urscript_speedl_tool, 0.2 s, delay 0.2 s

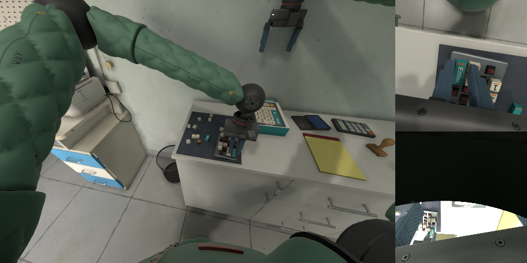R 326 141 637, 0 100 0, 99 0 11, 110. L 144 414 314, -6 98 -20, -96 -1 26, 20. Camera 466, 0 70 71, 100 0 0

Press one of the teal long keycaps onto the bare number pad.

speedl(in_tool([0.000, 0.000, 0.000, 0.00, 0.00, 0.00]), a=5) # right
rq_move(0) # right
speedl(in_tool([-0.001, -0.001, 0.003, 0.00, 0.00, 0.00]), a=5) # left
rq_move(248) # left
